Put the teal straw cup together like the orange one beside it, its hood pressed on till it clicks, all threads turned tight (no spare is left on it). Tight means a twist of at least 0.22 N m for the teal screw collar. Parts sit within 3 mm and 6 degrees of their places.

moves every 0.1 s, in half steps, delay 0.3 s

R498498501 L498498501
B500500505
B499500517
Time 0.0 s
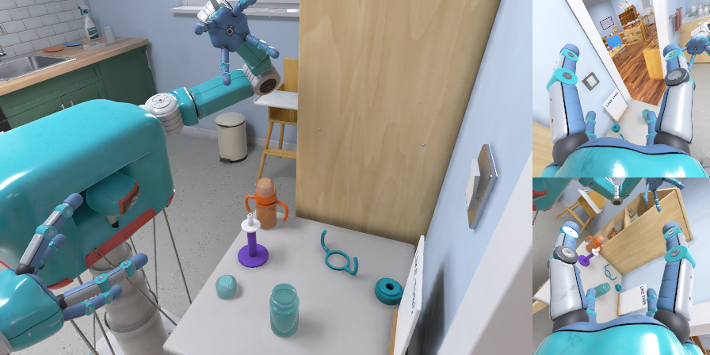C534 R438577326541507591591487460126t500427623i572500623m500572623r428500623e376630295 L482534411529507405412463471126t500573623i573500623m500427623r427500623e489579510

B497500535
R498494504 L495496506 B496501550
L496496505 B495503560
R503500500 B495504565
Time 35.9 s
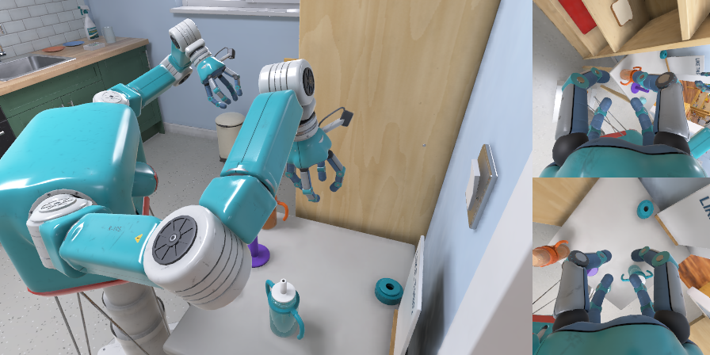C534 R519594384528596508467517407040t500473623i527500623m500527624r473500623e473571318 L466589490557577470579439496046t500529623i530500623m500470623r471500623e411587559

R495494496 L496496498 B504522493
L498496497500502500500
hold
R496498498
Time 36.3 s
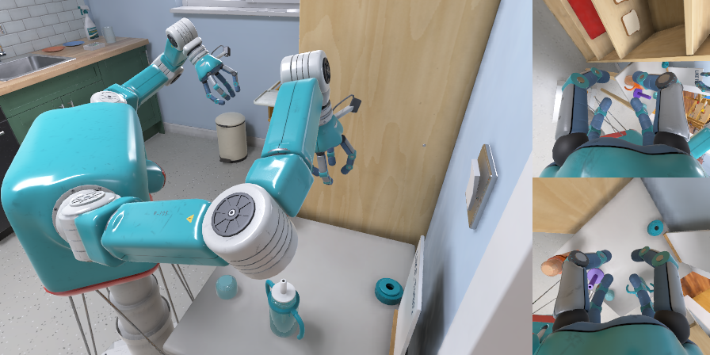C534 R525594395527596510474517405040t500473623i527500623m500527624r473500623e487571328 L465589496559577474580440501046t500529623i530500623m500470623r471500623e402587562

R497498500
hold
hold
hold
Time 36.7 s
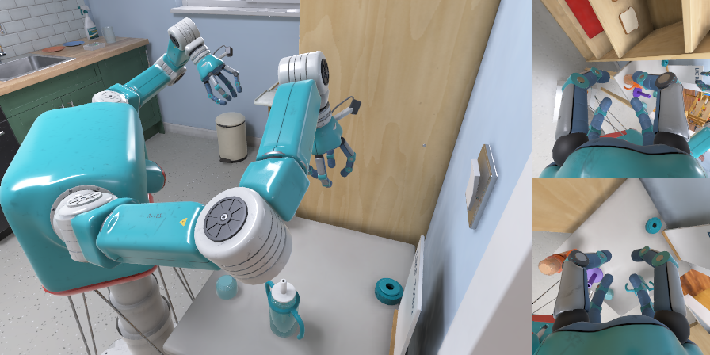C534 R524594393528596510473517405040t500473623i527500623m500527624r473500623e486571326 L466589495558577473580440500046t500529623i530500623m500470623r471500623e404587562

hold
R500500497496492501500t500495500i505500500m500505500r495500500 B500500500
R508504494490482503500t500487500i513500500m500513500r486500500
R518512491485474503500t500483500i517500500m500517500r483500500
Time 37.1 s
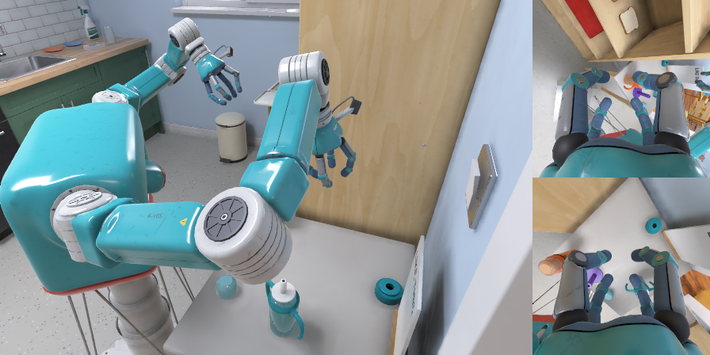C534 R524594393528596510473517405040t500473623i527500623m500527624r473500623e486571326 L466589495558577473580440500046t500529623i530500623m500470623r471500623e405587562

R527518485484470505500
R531524482484468505500m500508499
R534526482485468506500
R536532481483468507500r498500500
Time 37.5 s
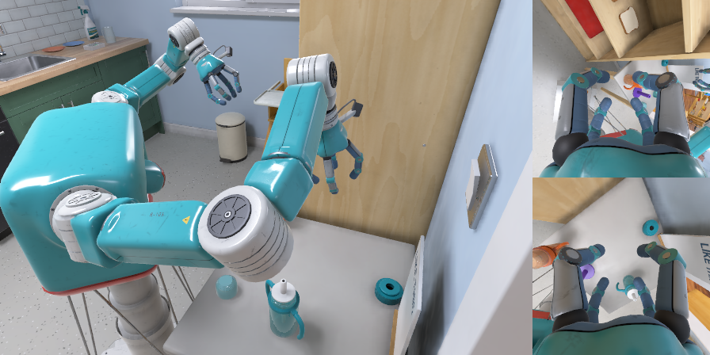C534 R527596391524597505487509401066t500460623i539500623m500539624r461500623e486571327 L466589495558577473580440500046t500529623i530500623m500470623r471500623e404587562

R539534479483466507500m500501500
R541538478485466506500
R539540479486466508500
R538542477486466508500
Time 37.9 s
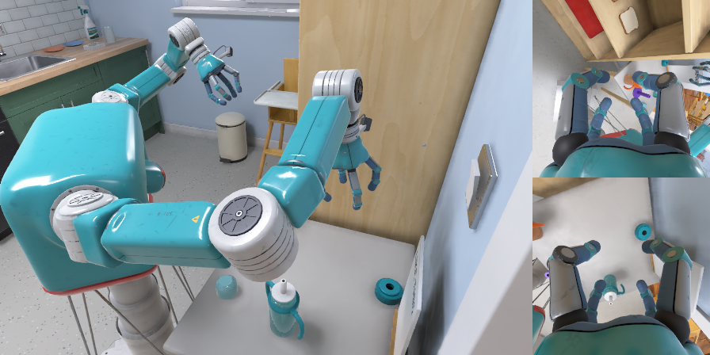C534 R535603387518598499511497401075t500456623i544500623m500544623r456500623e489574330 L466589495558577473580440500046t500529623i530500623m500470623r471500623e405587562

R538546477486466508500
R541550478487468509500
R539554479487466512500
R538560477488466511500
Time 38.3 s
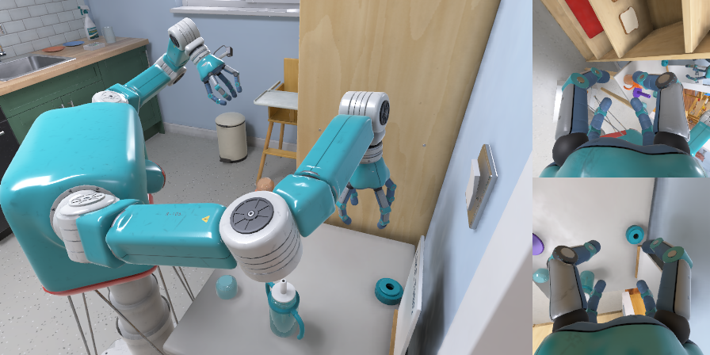C534 R544613382513599492537488408076t500456623i544500623m500545623r455500623e491578333 L466589495558577473580440500046t500529623i530500623m500470623r471500623e405587562

R535566477488466511500
R531576477488466511500
R526580481490468510500
R517570485492476509500
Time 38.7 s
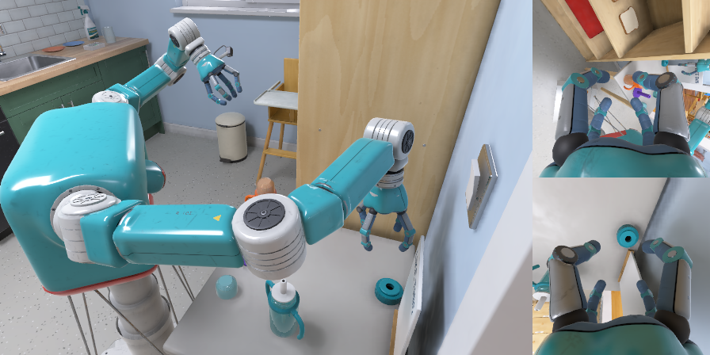C534 R553626376507599486560484421076t500456623i544500623m500545623r455500623e493583338 L466589495558577473580440500046t500529623i530500623m500470623r471500623e405587562

R507552490495486506500
R502528496
R499504498500498500500
R497496500
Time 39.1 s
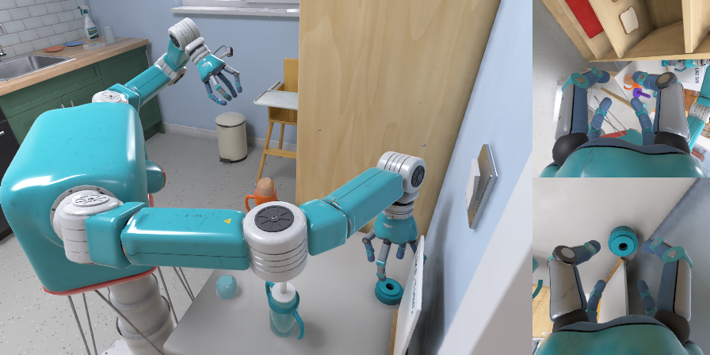C534 R557643372502598479576485437076t500456623i544500623m500545623r455500623e495591344 L467589495558577473580440500046t500529623i530500623m500470623r471500623e405587562

hold
R499502498t500504500i496500500m500496500r504500500
R500524500t500505500i495500500m500495500r505500500
R503546500t500505500i495500500m500495500
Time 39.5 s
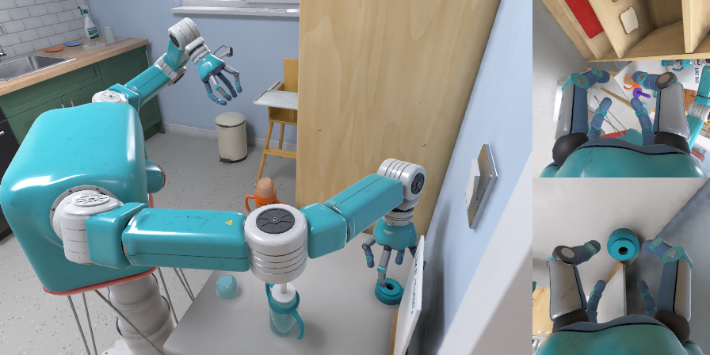C534 R558645372502598479577485438076t500456623i544500623m500545623r455500623e496593344 L466589495558577473580440500046t500529623i530500623m500470623r471500623e405587562

R502550499t500505500i495500500m500495500r505500500
R500540497t500505500i495500500m500495500r505500500
R499530496t500505500i495500500m500495500r505500500
R500520497t500505500i495500500m500495500r505500500
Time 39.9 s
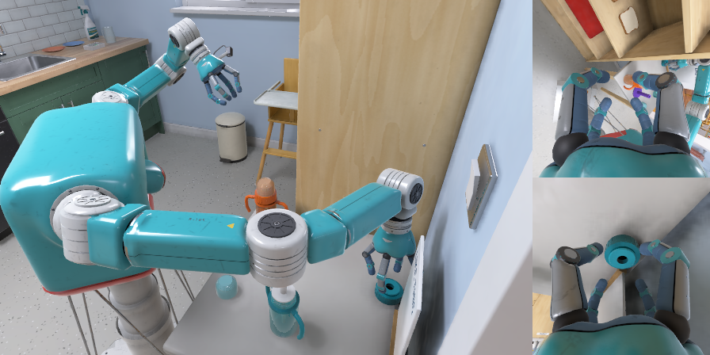C534 R558652372502598479577485438067t500460623i540500623m500540623r460500623e496595345 L466589495558577473580440500046t500529623i530500623m500470623r471500623e405587562

R499510498t500505500i495500500m500495500r506500500
Rt500505500i495500500m500495500r506500500
Rt500501500i498500500m500498500r502500500
Rt500508497i487500496m500486496r513500496
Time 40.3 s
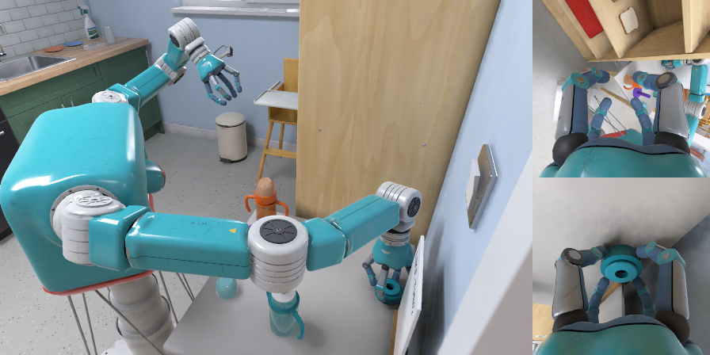C534 R558659371502598479577485438056t500466623i535500623m500535623r465500623e496599345 L466589495558577473580440500046t500529623i530500623m500470623r471500623e405587562

Rt500516494i476500491m500475491r524500491
Rt500522491i469500486m500469486r531500486
R497492500t500521492i471500487m500470487r530500487
R497470500t500520492
R500444500
R499416498
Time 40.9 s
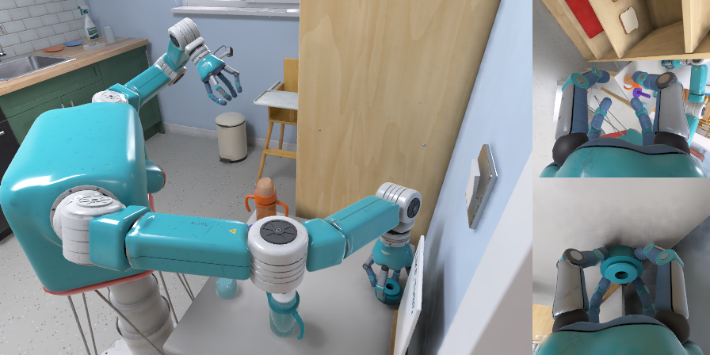C534 R558659371502598479577485438051t500468623i532500623m500533623r467500623e496599345 L466589495558577473580440500046t500529623i530500623m500470623r471500623e405587562

R494396499500498500500
R480392507500490500500
R463400517503478500500
R438418523503470500500
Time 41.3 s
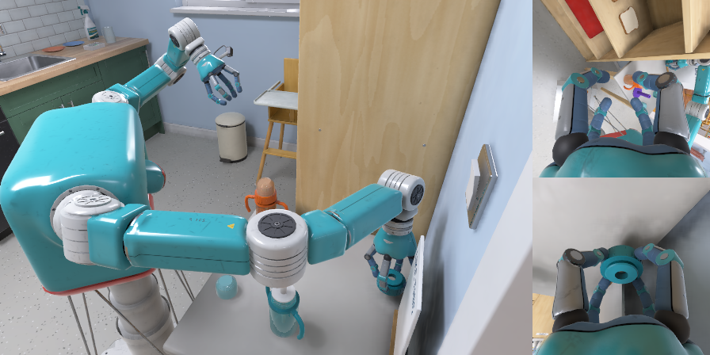C534 R558649372502598479577485438051t500468622i532500623m500533623r468500623e496594345 L466589495558577473580440500046t500529623i530500623m500470623r471500623e405587562

R417434526501464502500
R405450520501462502500e476464443
R401460511501462502500e471464440
R400470496501462502500e468470439
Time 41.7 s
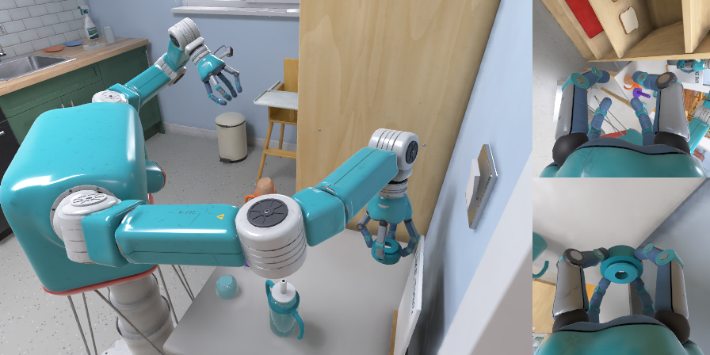C534 R551628375505598481585486450051t500468622i532500623m500533623r468500623e493584339 L466589495558577473580440500046t500529623i530500623m500470623r471500623e405587562

R402476485501462502500e465484436
R405482473500462500500e459488431
R410488459500462500500
R417494444500462500500
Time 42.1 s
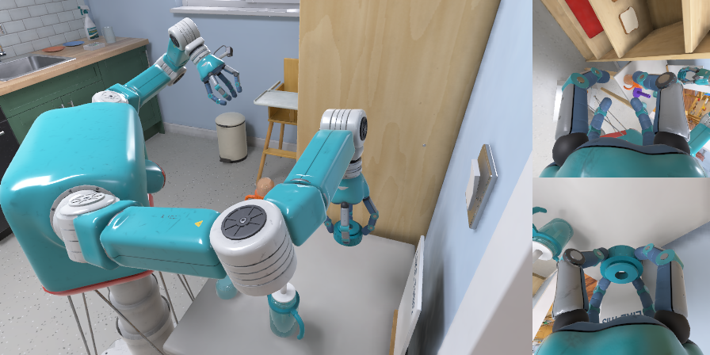C534 R530619378510598484596487477051t500468622i532500623m500533623r468500623e487577326 L466589495558577473580440500046t500529623i530500623m500470623r471500623e405587562

R423500435500462500500
R433506430498462501500
R445514429497464500500
R464518447499470498500
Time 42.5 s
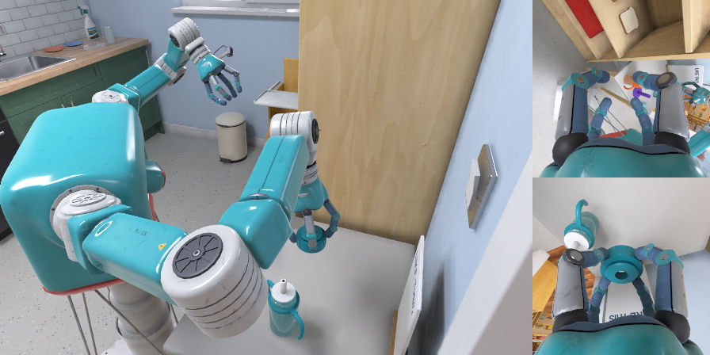C534 R511616370515598487599486505051t500468622i532500623m500533623r468500623e476574310 L466589495558577473580440500046t500529623i530500623m500470623r471500623e405587562

R481520467499478498500
R494512485
R499502496498498501500
hold
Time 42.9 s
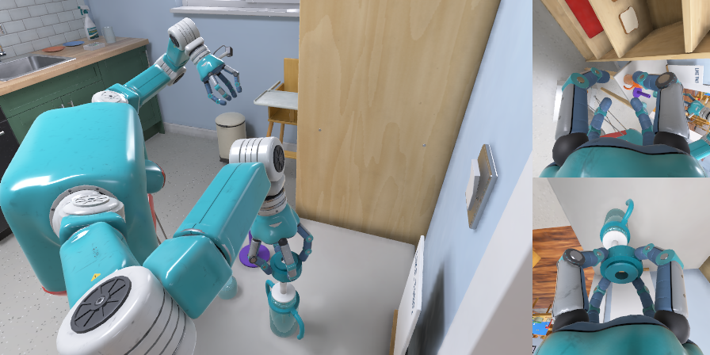C534 R499620355519598491593485533051t500468622i532500623m500533623r468500623e457572294 L466589495558577473580440500046t500529623i530500623m500470623r471500623e405587562

hold
R497514500t500521492i470500487m500469487r530500487
R496530501t500522491i469500486m500468486r532500486
R497532500r532500485
